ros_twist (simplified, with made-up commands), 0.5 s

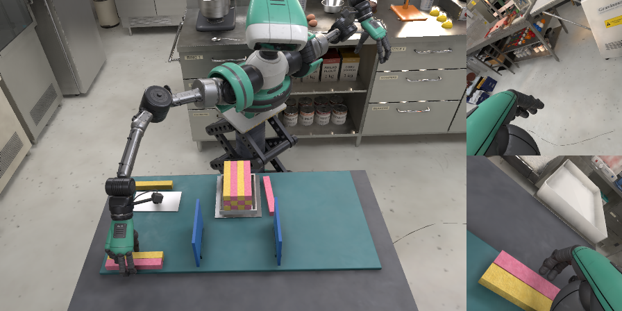R 351 -819 32, 0 0 -100, 74 -68 0, 56, tips 15 11 124, 24 82 125, 6 82 125, -10 40 66, -21 39 59. L 338 312 249, 0 0 -100, -100 0 0, 96, tips 15 12 123, 21 -106 124, 4 -106 125, -13 -107 122, -28 -104 102. Base. Camera 1005 -956 933, -58 47 -66, 66 75 -5

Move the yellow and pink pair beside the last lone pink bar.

right_twist: {linear: {x: 0.002, y: -0.001, z: 0.001}, angular: {x: 0.00, y: 0.00, z: 0.00}}
right_gripper: {position: 0.056}
right_thumb: {thumb_x: 0.000, thumb_y: 0.000, thumb_z: 0.000}
right_index: {index_x: 0.000, index_y: 0.000, index_z: 0.000}
right_middle: {middle_x: 0.000, middle_y: 0.000, middle_z: 0.000}
right_ring: {ring_x: 0.000, ring_y: 0.000, ring_z: 0.000}
right_little: {little_x: 0.000, little_y: 0.000, little_z: 0.000}
left_twist: {linear: {x: 0.000, y: 0.000, z: 0.000}, angular: {x: 0.00, y: 0.00, z: 0.00}}
left_gripper: {position: 0.096}
left_thumb: {thumb_x: 0.000, thumb_y: 0.000, thumb_z: 0.000}
left_index: {index_x: 0.000, index_y: 0.000, index_z: 0.000}
left_middle: {middle_x: 0.000, middle_y: 0.000, middle_z: 0.000}
left_ring: {ring_x: 0.000, ring_y: 0.000, ring_z: 0.000}
left_little: {little_x: 0.000, little_y: 0.000, little_z: 0.000}
cmd_vel: {linear: {x: 0.000, y: 0.000}, angular: {z: 0.000}}
